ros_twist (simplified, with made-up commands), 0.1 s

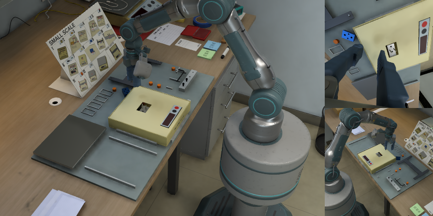R 575 53 154, -9 8 -99, -82 56 12, 41. Base. Camera -149 1273 1259, 33 -67 -66, -89 -45 1

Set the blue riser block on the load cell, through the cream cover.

twist: {linear: {x: 0.081, y: -0.073, z: -0.015}, angular: {x: 0.02, y: -0.01, z: 1.37}}
gripper: {position: 0.041}
cmd_vel: {linear: {x: 0.000, y: 0.000}, angular: {z: 0.00}}
